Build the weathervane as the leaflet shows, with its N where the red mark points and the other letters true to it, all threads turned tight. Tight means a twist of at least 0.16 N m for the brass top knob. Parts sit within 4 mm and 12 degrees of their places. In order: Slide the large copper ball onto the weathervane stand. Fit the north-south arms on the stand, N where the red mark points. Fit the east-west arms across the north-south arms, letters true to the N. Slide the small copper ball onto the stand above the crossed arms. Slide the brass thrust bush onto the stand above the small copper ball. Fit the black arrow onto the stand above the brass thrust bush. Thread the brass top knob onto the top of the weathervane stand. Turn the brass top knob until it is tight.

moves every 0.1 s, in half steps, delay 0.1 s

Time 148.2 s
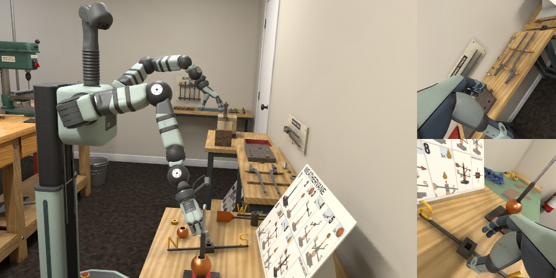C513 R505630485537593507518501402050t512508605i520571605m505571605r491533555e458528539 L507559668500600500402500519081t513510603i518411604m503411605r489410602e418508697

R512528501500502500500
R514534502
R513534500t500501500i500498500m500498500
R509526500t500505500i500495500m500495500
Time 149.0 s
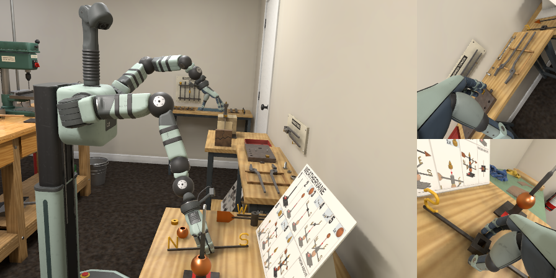C513 R509639486537593507517501401041t512513605i520566605m505566605r491533555e460538538 L507559668500600500402500519081t513510603i518411604m503411605r489410602e418508697

Rt500501500i500498500m500498500
Rt500504500i500495500m500495500
Rt500507500i500493500m500493500
Rt500510500i500490500m500490500
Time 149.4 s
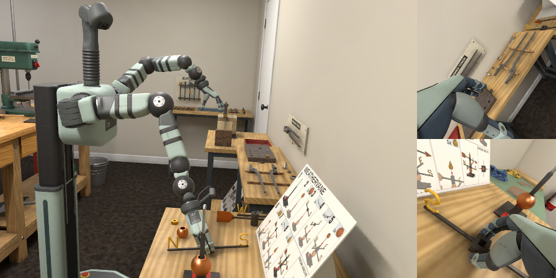C513 R509639486537593507517501401036t513515605i520564605m505564605r491533555e460538538 L507559669500600500402500519081t513510603i518411604m503411605r489410602e418508697

Rt500504500i500499500m500499500
Rt500507498i499497499m500497498r500500499
R497500499t501518494i499493497m500493496r500500498
Rt503526490i498487496m499487495r500500497
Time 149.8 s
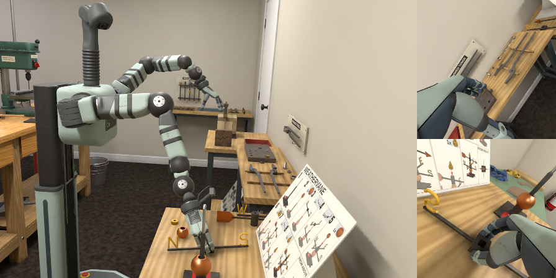C513 R509639486537593507517501401026t513520605i520559605m505559605r491533555e460538538 L507559669500600500402500519081t513510603i518411604m503411605r489410602e418508697

hold
Rt503526490i499485496m499486495r500500498
Ri499485496r500500498
Rr500500498
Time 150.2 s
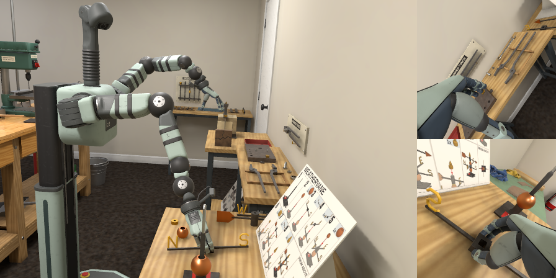C513 R509639486537593507517501401024t513521604i520558605m505558605r491533552e460538538 L507559669500600500402500519081t513510603i518411604m503411605r489410602e418508697

Rr500500498
R499494498
R499476498t502526490r500501498
R497452499500502500500
R495426498500508500500
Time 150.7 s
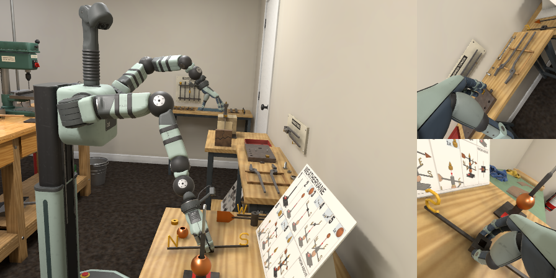C513 R509637486537593507517501401024t513521604i520558605m505558605r491534550e459536538 L507559668500600500402500519081t513510603i518411604m503411605r489410602e418508697

R490408498499516498500r500501498e481434521
R487406495500526500500e478436522
R484412495500534500500e477444521
R483416493500536500500
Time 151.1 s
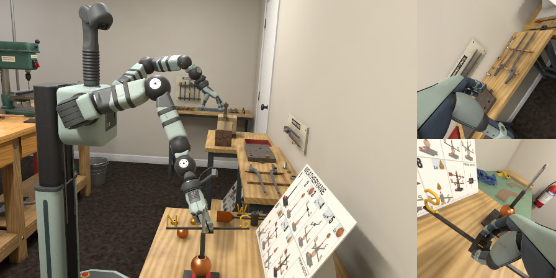C513 R508619485537593502505500400024t512521604i520558605m505558605r491535547e455522542 L507559669500600500402500519081t513510603i518411604m503411605r489410602e418508697

R483416493500536500500
R482416491500538500500
R483418493500538500500
R485418492500536500500
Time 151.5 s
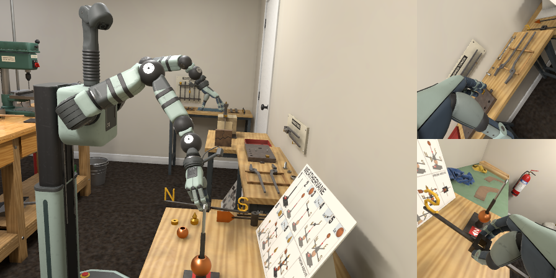C513 R504599483536593490473500404024t512521604i520558605m505558605r491535547e448508546 L507559668500600500402500519081t513510603i518411604m503411605r489410602e418508696

R485418492500536500500
R485422492500534500500
R485430492500532500500
R487440493500526500500
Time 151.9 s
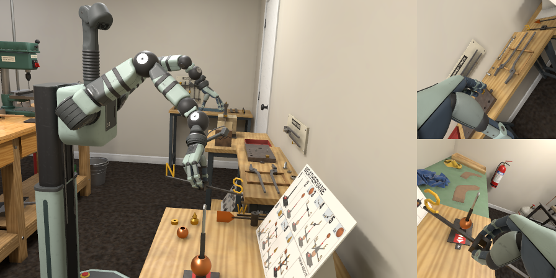C513 R501581481533593481448501414024t512521604i520558605m505558605r491535547e444502547 L507559669500600500402500519081t513510603i518411604m503411605r489410602e418508696

R490452494500522500500
R491464496500516500500
R494474496500510500500
hold
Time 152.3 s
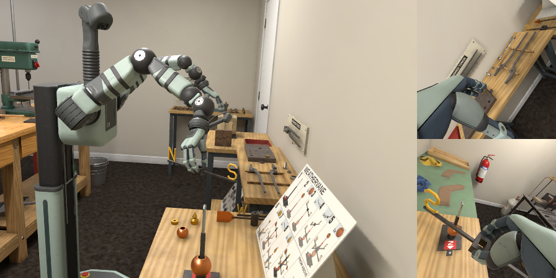C513 R499573480530593477437501423024t512521604i520558605m505558605r491535547e443501547 L507559668500600500402500519081t513510603i518411604m503411605r489410602e418508696

R497496499500502500500
hold
hold
hold
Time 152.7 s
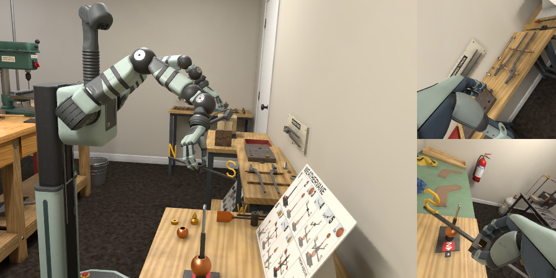C513 R499571480529593476435501424024t512521604i520558605m505558605r491535547e443501547 L507559668500600500402500519081t513510603i518411604m503411605r489410602e418508696

hold
hold
R495498498
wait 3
B502497500
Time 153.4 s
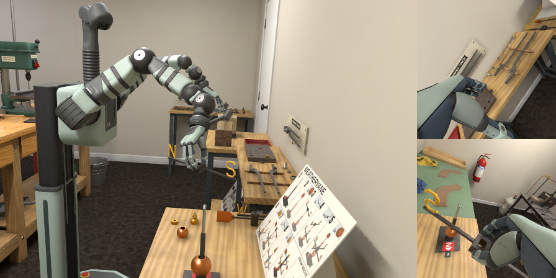C513 R498571480529593476435501424024t512521604i520558605m505558605r491535547e443501547 L507559668500600500402500519081t513510603i518411604m503411605r489410602e418508697

B508487499
B516474497
R503506487501500502500 B523463496
B527456495
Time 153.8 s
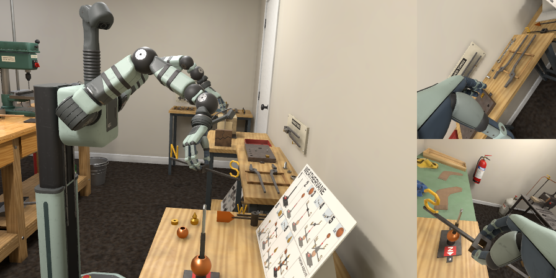C513 R502570473529592475434500425024t512521604i520558605m505558605r491535547e446501541 L511559662500600499402500520081t513510603i518411604m503411605r489410602e422508690

B528454495
B526458496
B520468497
B513480498
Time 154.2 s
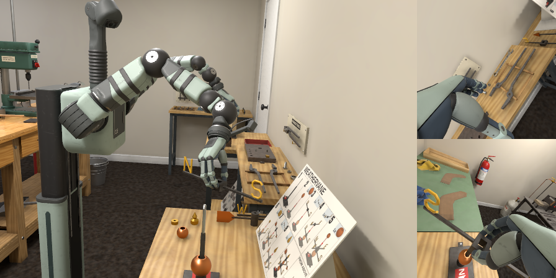C513 R513572449528593476433500426024t512521604i520558605m505558605r491535547e457502520 L525559637499600500402499521081t513510603i518411604m503411605r489410602e435508670

hold
hold
hold
hold
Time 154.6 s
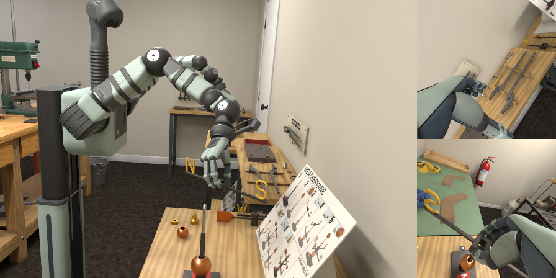C513 R513571448528593475433500426024t512521604i520558605m505558605r491535547e460501515 L526559636500600499402500521081t513510603i518411604m503411605r489410602e438508665

hold
hold
hold
hold
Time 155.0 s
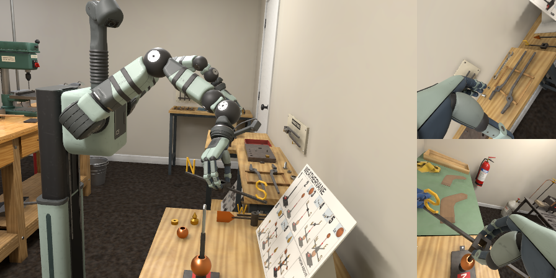C513 R514572447528593475433500426024t512521604i520558605m505558605r491535547e460502515 L527559635500600500402500522081t513510603i518411604m503411605r489410602e438508665

hold
hold
R495498498500508500500
R493500495500516500500
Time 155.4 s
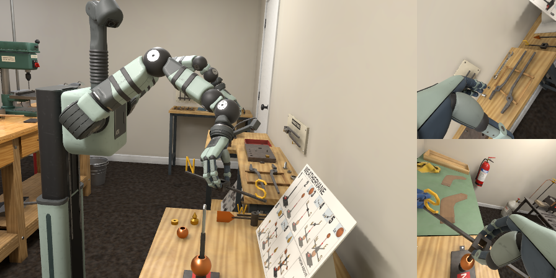C513 R514571447528593475432500426024t512521604i520558605m505558605r491535547e460501515 L526559635500600500402500521081t513510603i518411604m503411605r489410602e438508665

R489500492500522500500t504526490r500501500
R487498491500526500500
R483496493500530500500
R483496493500534500500
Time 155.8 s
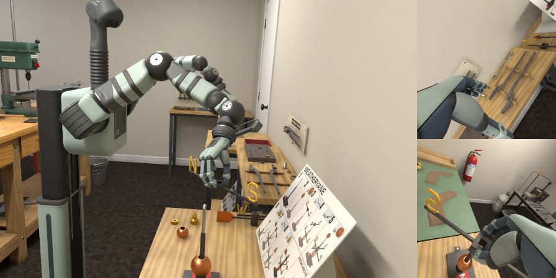C513 R511571446522593470419500442024t513521604i520558605m505558605r491536547e463505513 L526559635500600500402500522081t513510603i518411604m503411605r489410602e438508665

R484498490500534500500
R484500490500534500500
R484498490500534500500
R485498492500534500500
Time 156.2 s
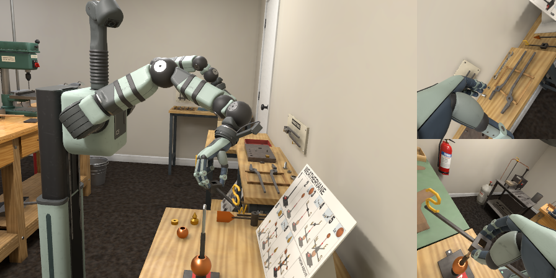C513 R508571444514593465407500462024t513521604i520558605m505558605r491536547e466509510 L526559635500600500402500521081t513510603i518411604m503411605r489410602e438508665

R483498493500534500500
R482498491500534500500
R485498492500530500500
R487500493500528500500
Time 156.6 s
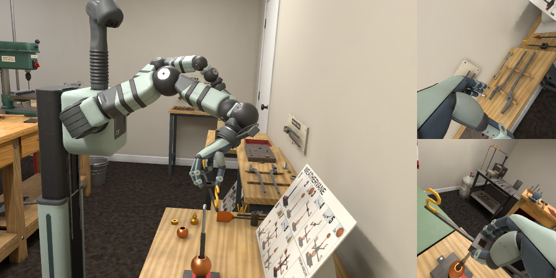C513 R505571442505593463401500488024t513521604i520558605m505558605r491536547e469515506 L526559635500600500402500521081t513510603i518411604m503411605r489410602e438508665

R488508495500522500500
R490518494500516500500
R492522497500510500500
R496522500
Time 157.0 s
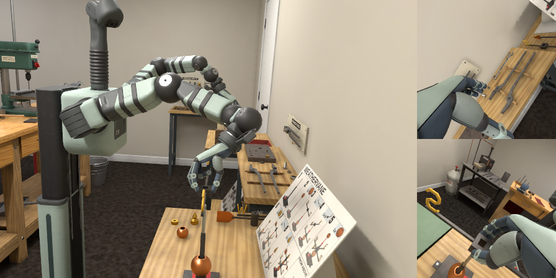C513 R503575441499593463400500503024t513521604i520558605m505558605r491536547e472520501 L526559635500600500402500521081t513510603i518411604m503411605r489410602e438508665

R496512500
hold
hold
Rt502526490
R497500499499500498500
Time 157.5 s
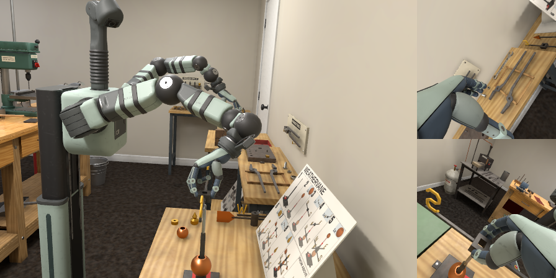C513 R503577441499593463400500504024t513521604i520558605m505558605r491536547e472521501 L526559635500600500402500521081t513510603i518411604m503411605r489410602e438508665

R498512501499498498500
R498524501499496498500
R497528499499498498500
R497532499
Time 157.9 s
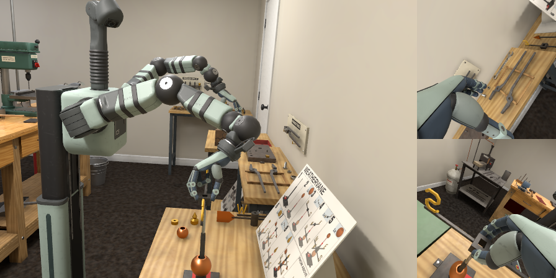C513 R504580441500593462400501502024t513521604i520558605m505558605r491536547e472521501 L526559635500600500402500521081t513510603i518411604m503411605r489410602e438508665

R497546499
R496556500
R496554500
R498546501
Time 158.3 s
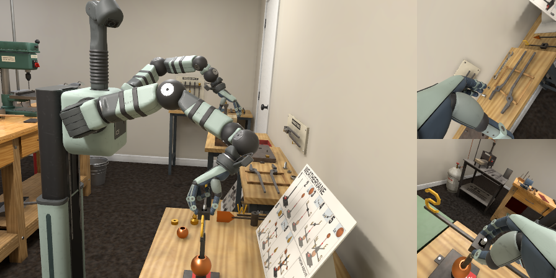C513 R504590441500592462400501502024t513521604i520558605m505558605r491536547e473525498 L526559635500600500402500521081t513510603i518411604m503411605r489410602e438508665

R498534501
R496526500
R496520500
R496520500
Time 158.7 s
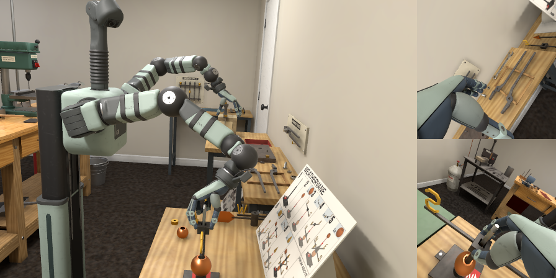C513 R504599441500593462400501502024t513521604i520558605m505558605r491536547e475530496 L526559635500600500402500521081t513510603i518411604m503411605r489410602e438508665

R496532502
R496544502
R496550500t501526491m500488496
R496550500
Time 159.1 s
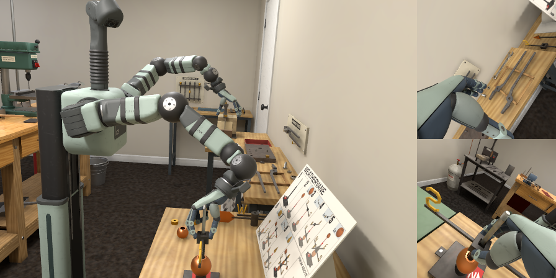C513 R504606441500592462400501502024t513521604i520558605m505558605r491536547e475534495 L526559635500600500402500521081t513510603i518411604m503411605r489410602e438508665

R496540500
R496528500
R496512500
hold
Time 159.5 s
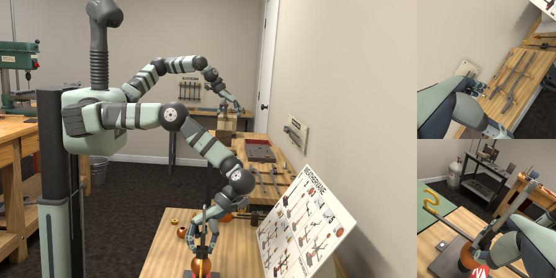C513 R504616441500593462400501502024t512521604i520557605m505558605r491536547e476540493 L526559635500600500402500521081t513510603i518411604m503411605r489410602e438508665

R496498502
hold
Rt502521494i499489497m500491497
Rt501507498i500496499m500497499
Rt500499500i500501500m500501500
hold
Ri500501500m500501500
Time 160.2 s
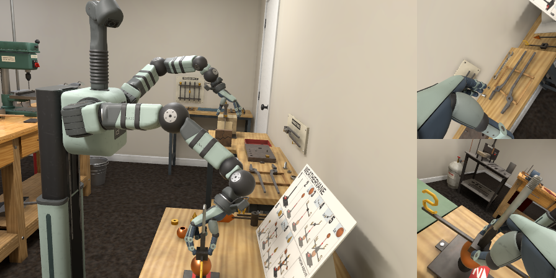C513 R504616441501593462400501502026t513519604i520558605m506559605r491536547e476541493 L526559635500600500402500521081t513510603i518411604m503411605r489410602e438508665

R497500499t499500500i500501500m500501500
Rt500498500i500503500m500503500
Rt500494500i500506500m500505500r500499502
Rt500496500i500504500r500499504
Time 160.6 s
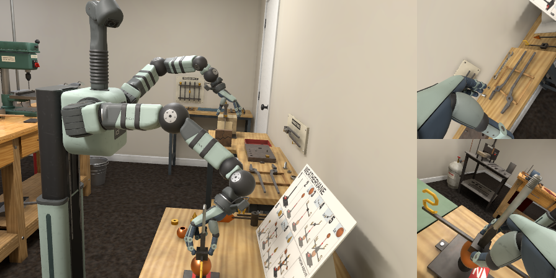C513 R504616441500593462400501502033t512516605i520562605m506562605r491536547e476541493 L526559635500600500402500521081t513510603i518411604m503411605r489410602e438508665

Rt500498500m500502500r500499504
R496494500r500499505
R497478508t501498500i500502500m500502500r500499504 L498500501
R497458517t501499500i500501500m500501500r500499504 L501500502
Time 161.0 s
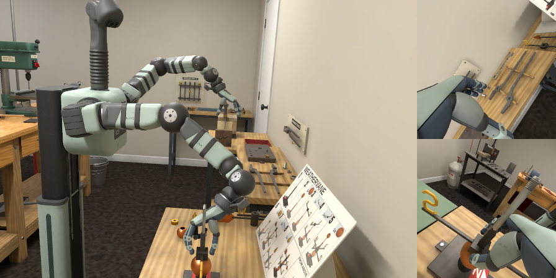C513 R504614442500593462400501502038t512514604i520564605m506565605r491534553e476539494 L526559635500600500402500522081t513510603i518411604m503411605r489410602e438508665

R496438524 L499500503
R495422531
R495412536
R496408538e482442540
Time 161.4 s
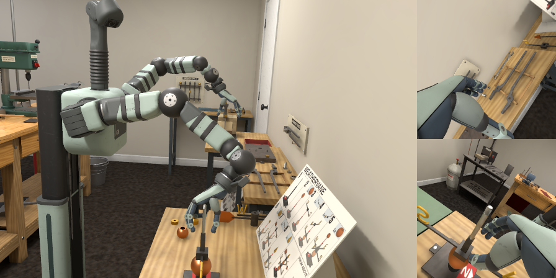C513 R503601447501593462400502502039t513513604i520565605m506565605r491534555e475530498 L527559635500600500402500521081t513510603i518411604m503411605r489410602e438508665

R497412535
R497420530
R497436526
R496448520
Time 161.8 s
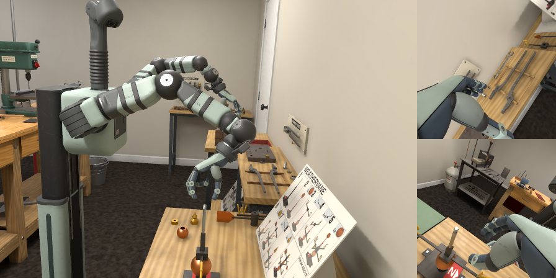C513 R503582455501592462400502502039t513513604i520565605m506565605r491534555e471518507 L527559636500600500402500521081t513510603i518411604m503411605r489410602e438508665

R497462513
R497474508
R497486504
hold
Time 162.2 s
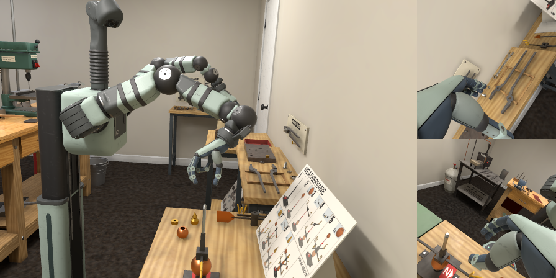C513 R503574458501593462400502502039t513513604i520565605m506565605r491534555e469514511 L527559636500600500402500521081t513510603i518411604m503411605r489410602e438508665

hold
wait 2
B500502503
B502506513
B504513528
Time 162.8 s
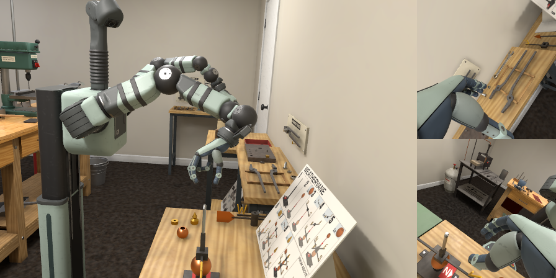C513 R505575460501593462400501501039t513513604i520565605m506565605r491534555e470514514 L526559638500600500402500520081t513510603i518411604m503411605r489410602e437508667

B505521542
B505527553
B506531561
B507533567
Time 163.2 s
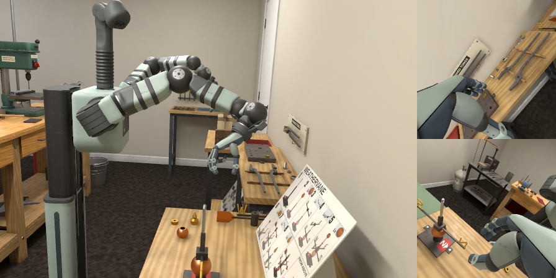C513 R522575492507593463401501485039t513513604i520565605m506565605r491534555e478514538 L514559670500600500400500504081t513510603i518411604m503411605r489410602e422509684

B507535571
B506535571
B506533567
B506530561
